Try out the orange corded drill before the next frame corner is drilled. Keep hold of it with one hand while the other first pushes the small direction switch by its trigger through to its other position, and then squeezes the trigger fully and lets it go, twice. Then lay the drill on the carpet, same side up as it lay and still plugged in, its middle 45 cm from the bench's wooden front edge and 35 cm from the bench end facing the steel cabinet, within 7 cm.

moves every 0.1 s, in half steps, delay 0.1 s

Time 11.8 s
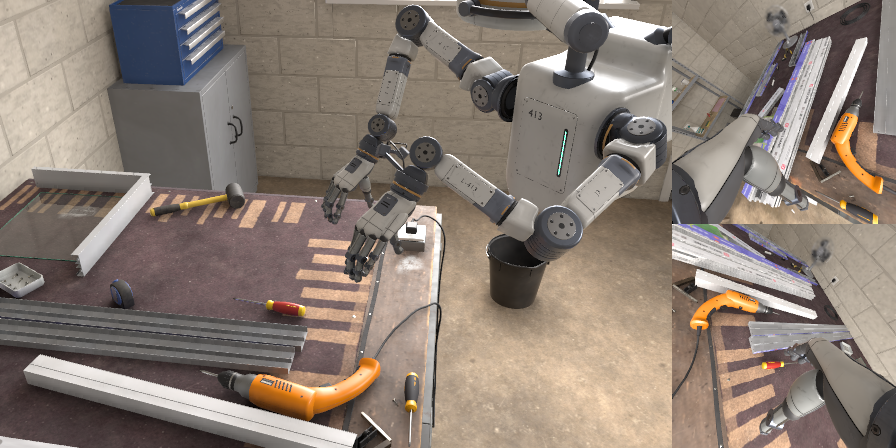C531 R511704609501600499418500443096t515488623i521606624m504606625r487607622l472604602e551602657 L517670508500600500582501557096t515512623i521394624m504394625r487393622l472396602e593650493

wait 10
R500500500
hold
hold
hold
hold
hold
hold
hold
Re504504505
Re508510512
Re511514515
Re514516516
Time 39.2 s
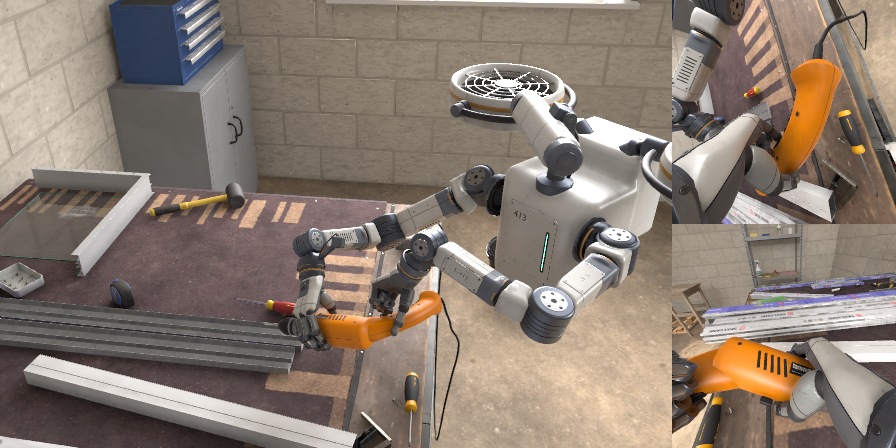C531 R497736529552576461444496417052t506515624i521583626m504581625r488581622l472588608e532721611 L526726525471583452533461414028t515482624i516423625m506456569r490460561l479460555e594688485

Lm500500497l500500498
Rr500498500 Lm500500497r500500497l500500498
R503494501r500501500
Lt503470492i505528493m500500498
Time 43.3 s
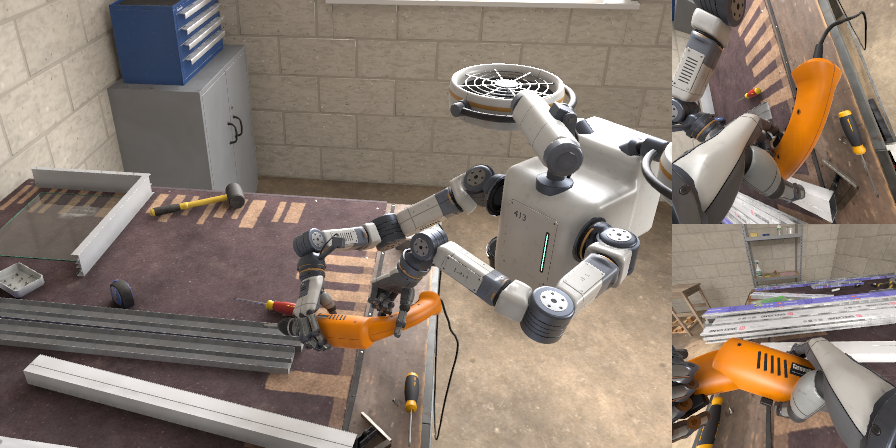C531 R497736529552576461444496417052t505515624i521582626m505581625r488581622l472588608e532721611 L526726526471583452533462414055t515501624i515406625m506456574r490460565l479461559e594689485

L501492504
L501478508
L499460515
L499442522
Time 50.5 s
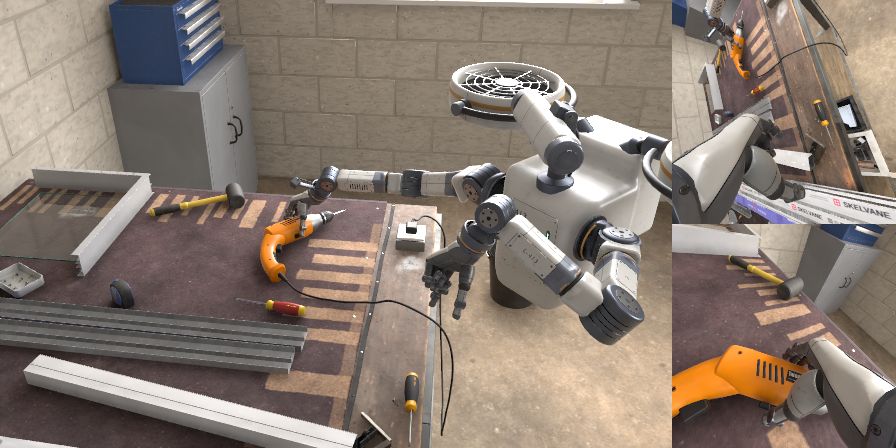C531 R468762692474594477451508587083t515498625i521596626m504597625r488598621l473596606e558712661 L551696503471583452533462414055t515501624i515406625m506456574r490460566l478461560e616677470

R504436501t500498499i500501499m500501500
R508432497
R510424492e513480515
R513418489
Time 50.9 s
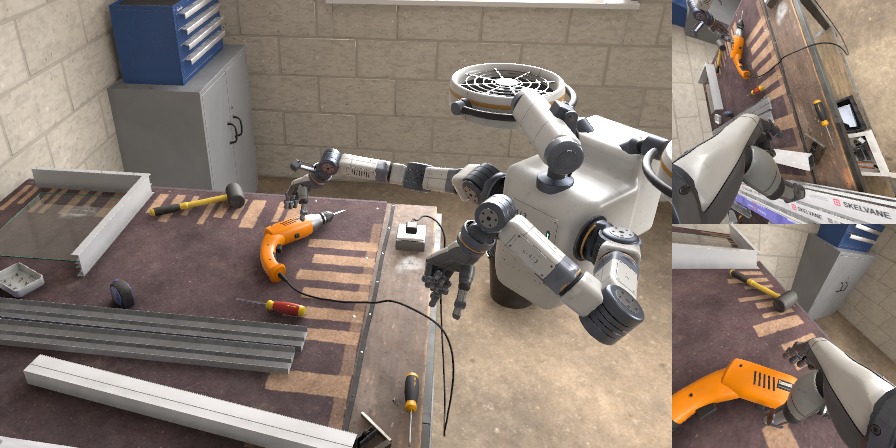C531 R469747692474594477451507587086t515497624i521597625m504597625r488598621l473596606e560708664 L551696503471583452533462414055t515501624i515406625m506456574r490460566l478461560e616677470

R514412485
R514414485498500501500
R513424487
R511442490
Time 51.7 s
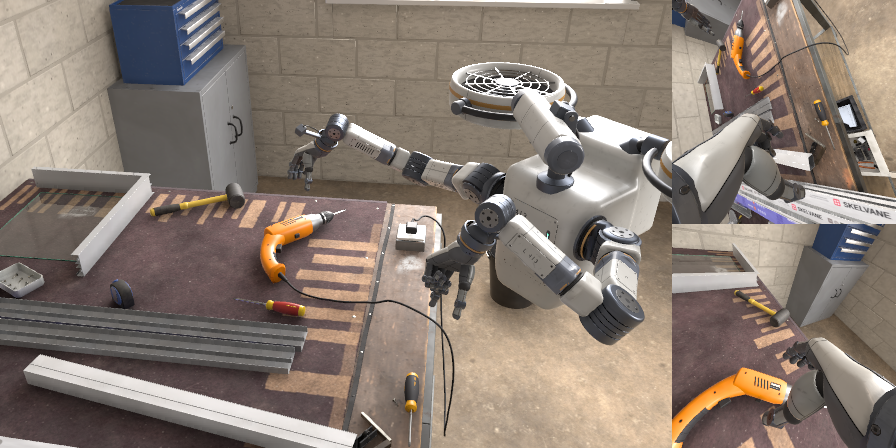C531 R474722688474594477451508587086t515497624i521597625m504597625r488598621l473596606e560704665 L551696503471583452533462414055t515501624i515406625m506456574r490460566l478461560e616677470

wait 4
R498502501
hold
hold
hold
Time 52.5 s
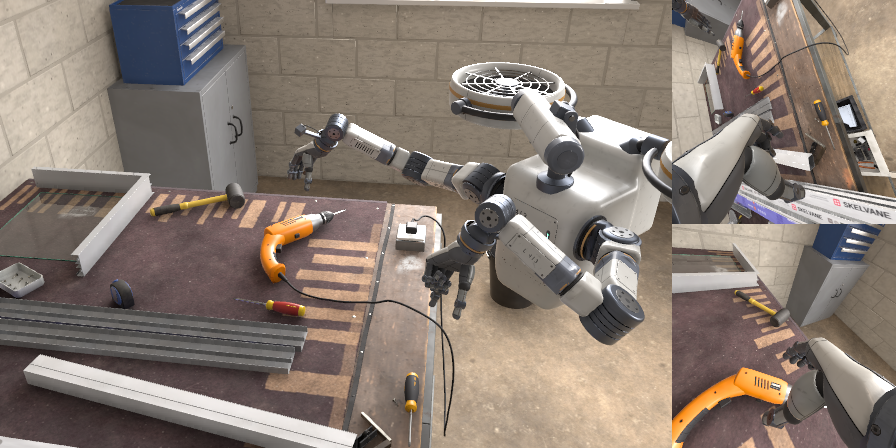C531 R473723688474594477451508587086t515497624i521597625m504597625r488598621l473596606e560703665 L551696503471583452533462414055t515501624i515406625m506456574r490460566l478461560e616677470

hold
hold
hold
hold
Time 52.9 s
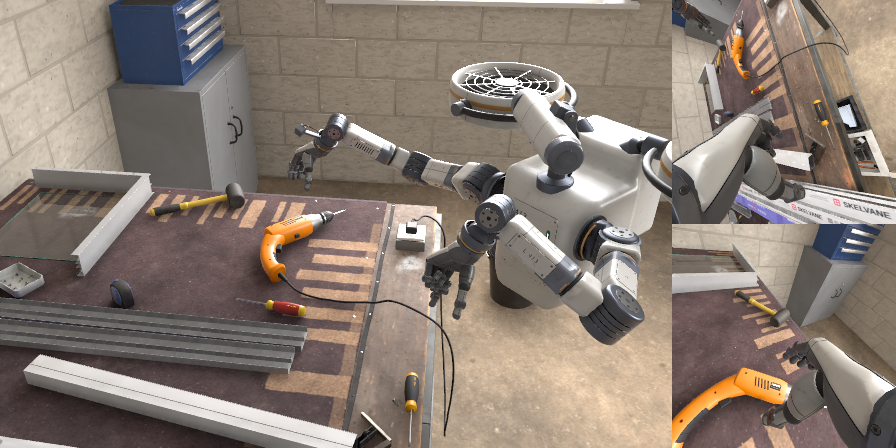C531 R473722688474594477451508587086t515497624i521597625m504597625r488598621l473596606e560703665 L551696503471583452533462414055t515501624i515406625m506456574r490460566l478461560e616677470

hold
hold
hold
hold
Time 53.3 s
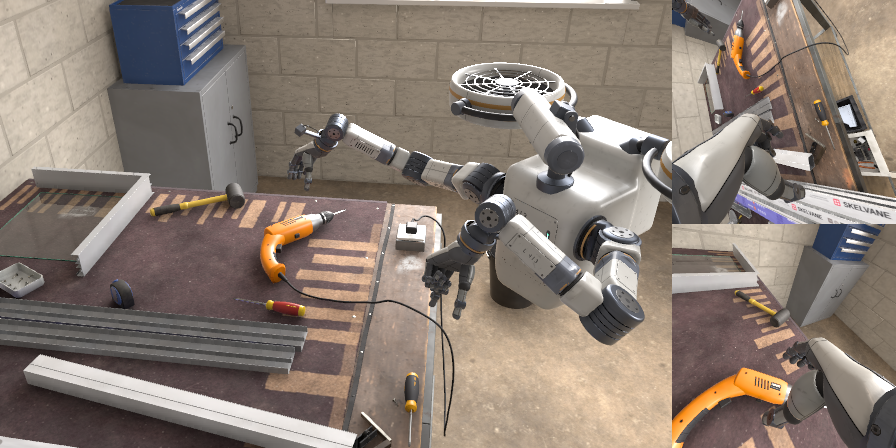C531 R473722688474594477451508587086t515497624i521597625m504597625r488598621l473596606e560703665 L551696503471583452533462414055t515501624i515406625m506456574r490460566l478461560e616677470

done
